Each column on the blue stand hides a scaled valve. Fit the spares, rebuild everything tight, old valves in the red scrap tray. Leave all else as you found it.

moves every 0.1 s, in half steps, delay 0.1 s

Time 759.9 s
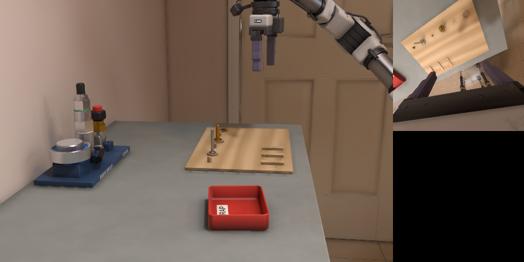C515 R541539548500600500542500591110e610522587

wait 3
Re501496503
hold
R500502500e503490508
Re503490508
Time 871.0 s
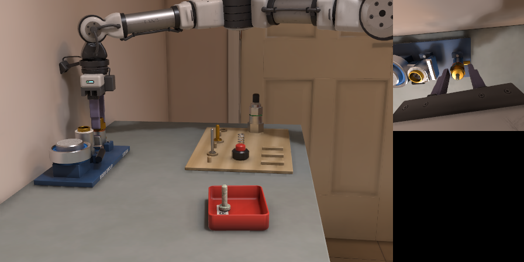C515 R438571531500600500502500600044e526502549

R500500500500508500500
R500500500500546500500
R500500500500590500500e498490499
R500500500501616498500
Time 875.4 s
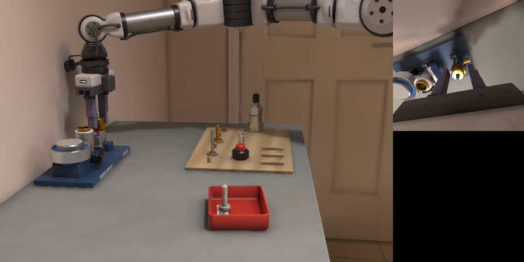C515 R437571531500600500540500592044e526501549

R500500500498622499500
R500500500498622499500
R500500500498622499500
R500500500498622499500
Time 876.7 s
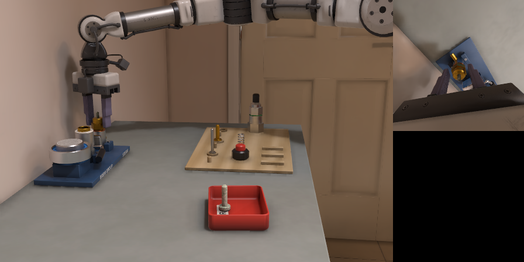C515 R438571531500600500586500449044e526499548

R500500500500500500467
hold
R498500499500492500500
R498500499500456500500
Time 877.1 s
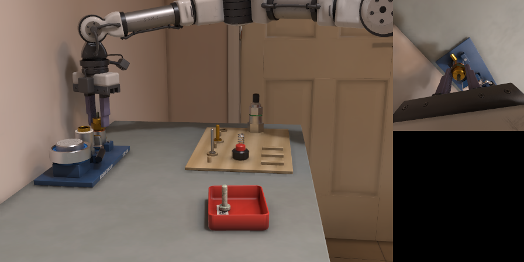C515 R438571531500600500586500449031e526499548

R498500499499416502500
R498500499500392500500
R500500500502388501500
R500500500501388503500
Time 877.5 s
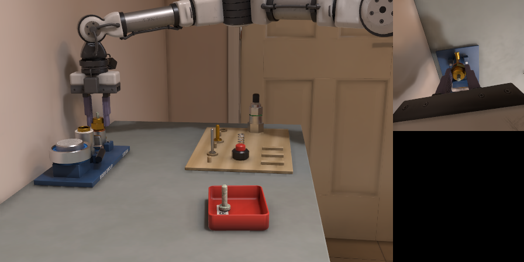C515 R437571531501600500600499502031e525500548

R500500500501386503500
R502500501499386502500
R502498501499392502500
R502496501500416500500
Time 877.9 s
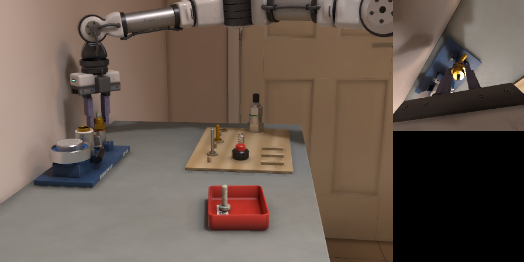C515 R437571531500600499570501572031e526501549

R502494501503440499500
R502492501503458499500
R504492502501468498500
R502494501500482500500
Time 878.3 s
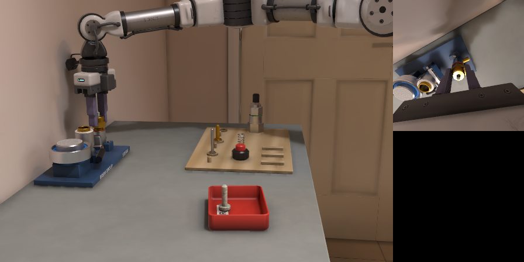C515 R437571531500600500538500592031e526501549

hold
hold
R498478499
R500456500
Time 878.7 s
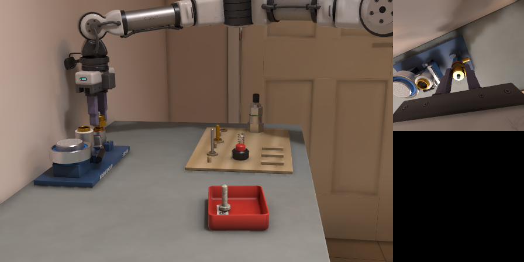C515 R438570531500600500531500595031e526501549

R501436498
R507436499
R528452502
R556472509500498500500
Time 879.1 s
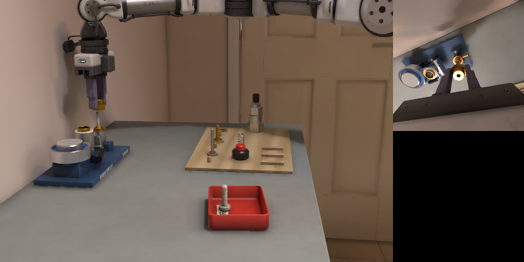C515 R438558531500600500531500595031e527496549

R586494515
R604504515499498497500
R615512516499498497500
R615514516
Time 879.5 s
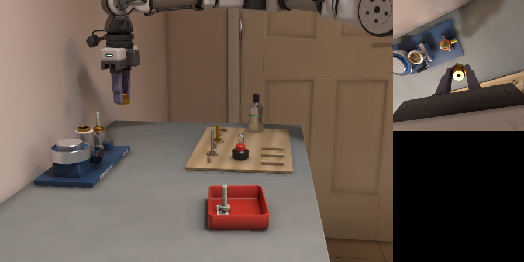C515 R455557534500600500530500595031e539492562

R616514516500498500500
R616514516501498498500
R615514516
R615516516499498497500
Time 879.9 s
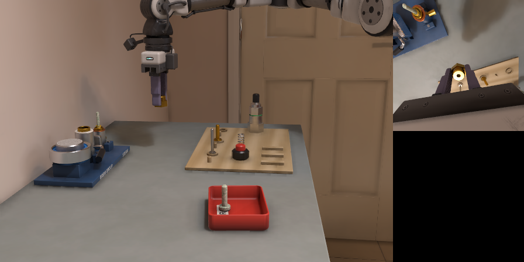C515 R478559537499600501528500596031e557490575

R615518516499496497500
R615522516
R613526515
R610532516498498499500
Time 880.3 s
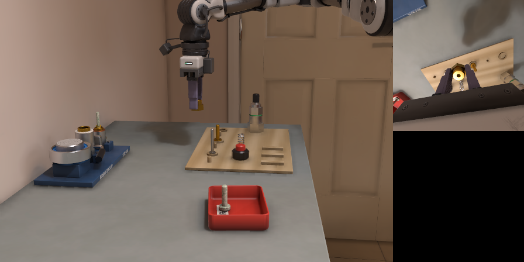C515 R500563540500600500526500596031e576489582

R607540514
R602550514500498500500
R590564512501498498500
R574572512501496498500
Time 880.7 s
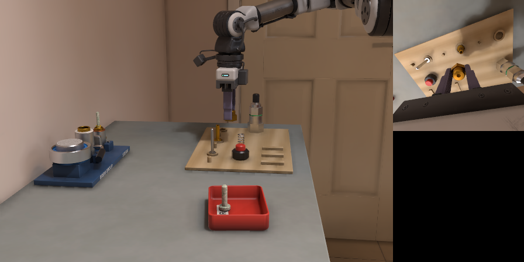C515 R521572543500600500525500597031e597491585

R550570507
R530558503500498500500
R511540501500498500500
R502524501500498500513
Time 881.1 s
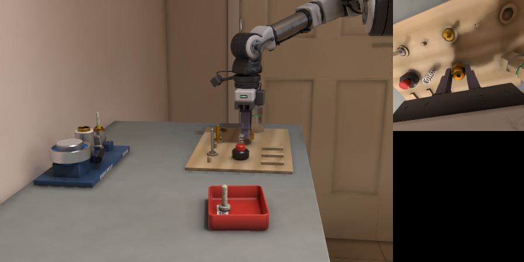C515 R530585544500600500523500597031e606497585

hold
R500504500
hold
hold
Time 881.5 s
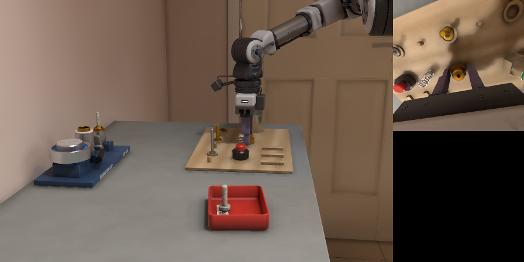C515 R530587544500600500523500597044e606498586

hold
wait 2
R500478500
R500456500
R496442500
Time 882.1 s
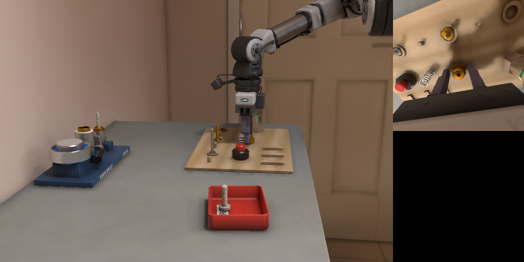C515 R530584544500600500523500597044e606497586

R487444498500500500479
R456450494
R423458489e426496502
R398468486e398504500
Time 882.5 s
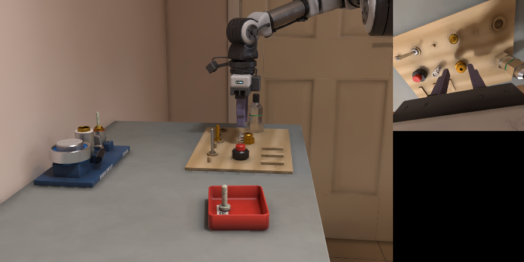C515 R527575544500600500523500597044e604491585

R390474484
R385474484
R384474484
R385476484
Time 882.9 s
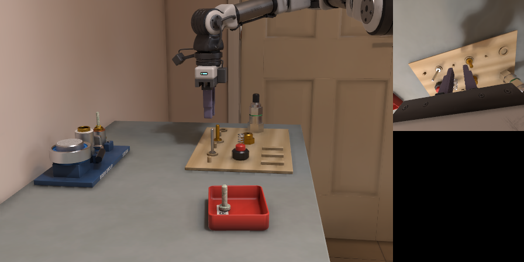C515 R503568540501600500523500597023e583491584

R385476484
R385476484
R385474484
R385474484
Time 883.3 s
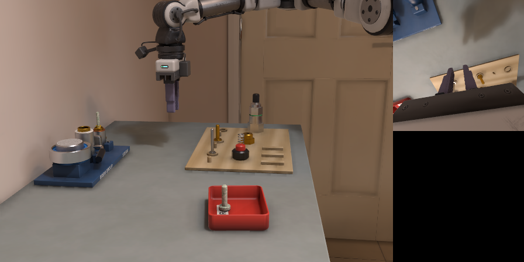C515 R483564537501600500523500597023e563491578

R385474484
R385476484499500502500
R385478484
R387482485
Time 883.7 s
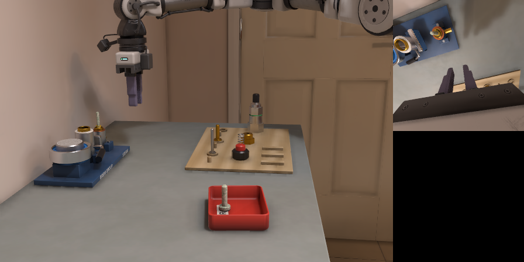C515 R458558534501600499523500597023e544492567

R395490487
R420506490
R449518495
R478516500
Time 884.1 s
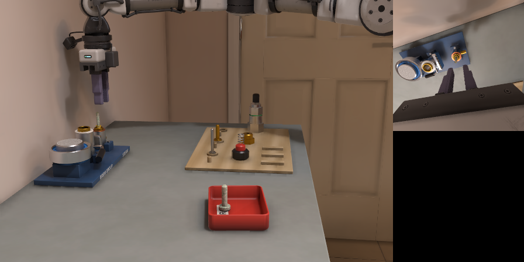C515 R439558531501600499523500597023e528494551

R493508501501500503500
hold
hold
hold
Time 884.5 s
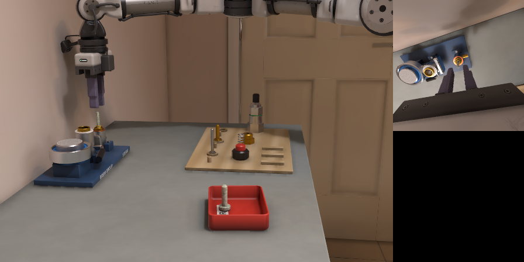C515 R438559531500600500523500597023e526495549

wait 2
R500514500
R500530500
R500548500
R498554499
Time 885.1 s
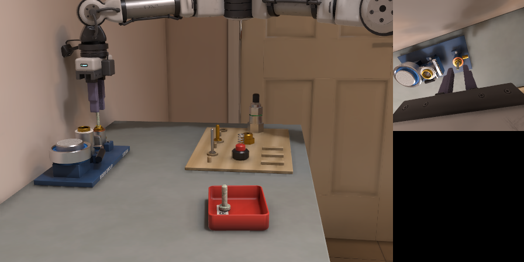C515 R438563531500600500523500597023e526497549

R500548500
R500534500
R500518500
R500510500
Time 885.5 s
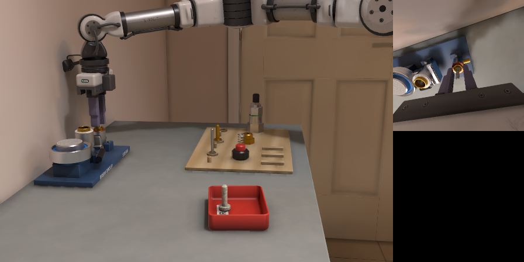C515 R438571531500600500523500597023e526501549

hold
hold
R500500500500500500477
hold
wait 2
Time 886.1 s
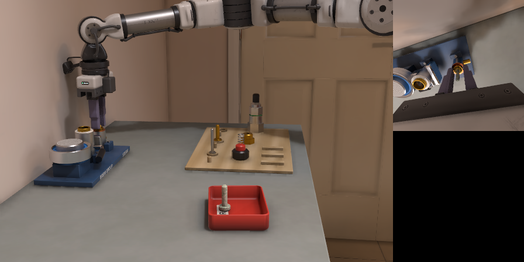C515 R438572531500600500523500597023e526502549

hold
hold
R500498500
R500480500
R500454500
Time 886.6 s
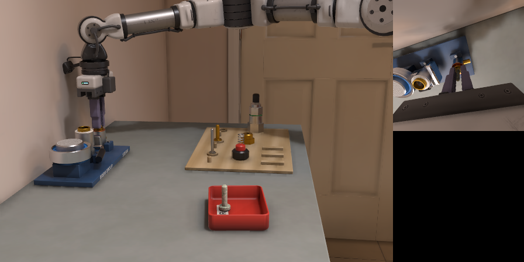C515 R438572531500600500523500597013e526502549

R500422500
R501402498
R503408499
R510430498
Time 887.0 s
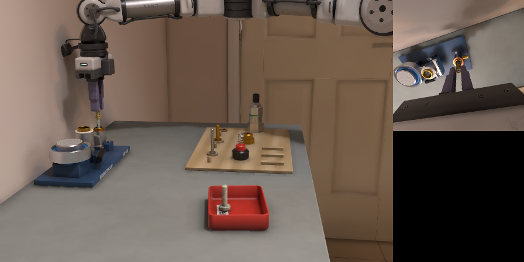C515 R437559531500600500523500597013e526495549

R536460495
R569484491
R597502487
R610514484
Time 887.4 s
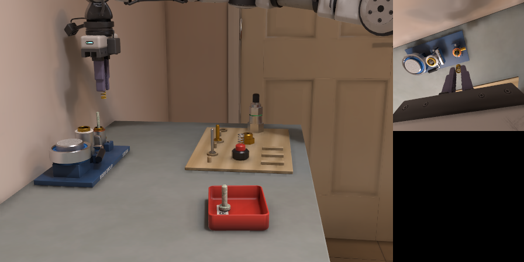C515 R444549530500600500523500597013e532489554

R615520482
R617520483499500497500
R618520482
R618520482
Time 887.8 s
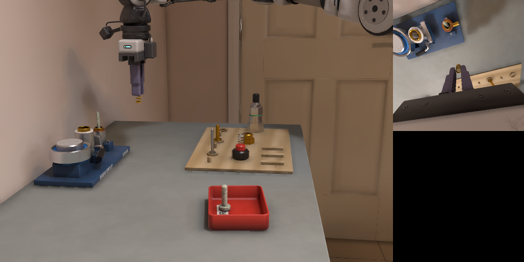C515 R463551527499600500523500597013e547487568

R618522482
R617522483
R612522483
R605522484
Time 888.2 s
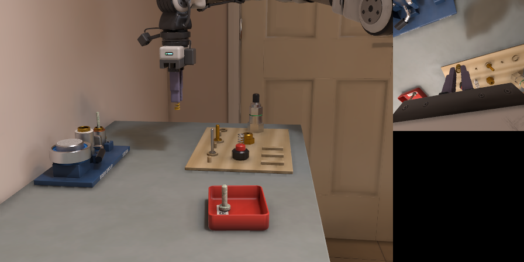C515 R486555524500600500523500597013e562486577

R579524487
R553524492
R524518496
hold
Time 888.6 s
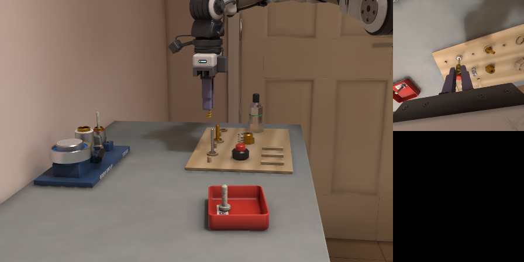C515 R506560521500600500523500597013e573486581

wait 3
R500500500
hold
hold
R500516500
R500534500
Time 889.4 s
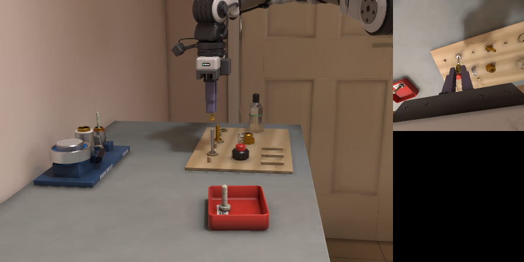C515 R507561521500600500523500597013e573487581

R500550500
R500556500
R500558500
R500556500
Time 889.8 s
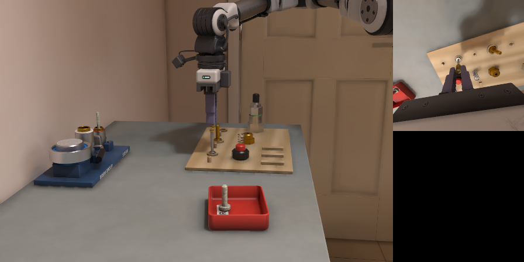C515 R507569521500600500523500597013e572491581

R500550500
R500542500
R500526500
R500514500502500501510
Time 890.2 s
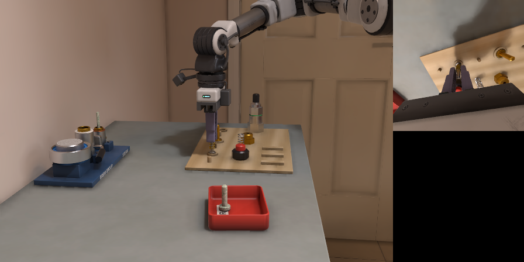C515 R507580521500600500522500597013e570496581

R500506500
hold
hold
hold
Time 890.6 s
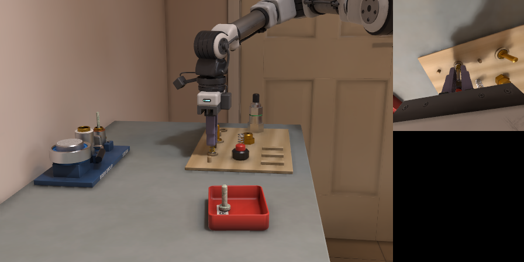C515 R507581521500600500522500597013e570497581

hold
hold
hold
hold
R500478500
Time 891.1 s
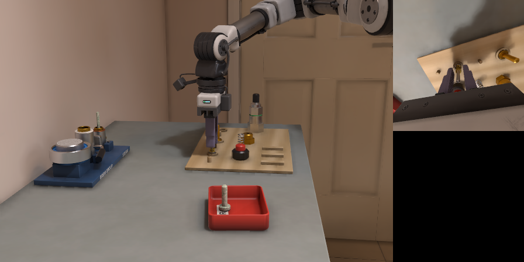C515 R507582521500600500522500597023e570497581

R500454500
R500434500
R496432500
R469442505
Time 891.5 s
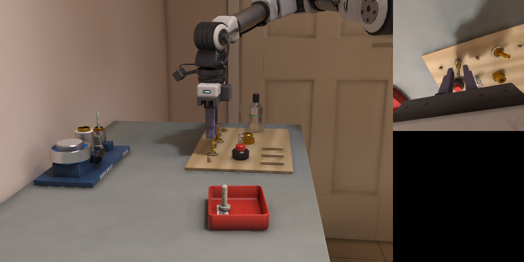C515 R507576521500600500522500597023e571493581

R440456509
R409472514
R393480515
R383484517
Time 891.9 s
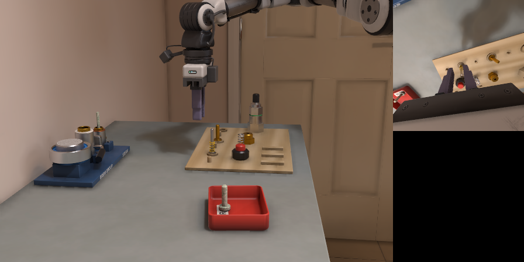C515 R496564522500600500523500597023e566489579

R383484517
R382484518
R382484518
R380484518499500502500
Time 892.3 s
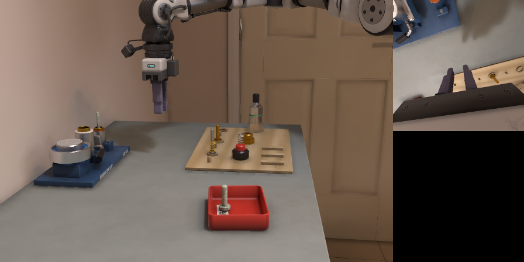C515 R473561526501600500523500597023e551490571

R383484517
R385486518
R392490517
R414500512
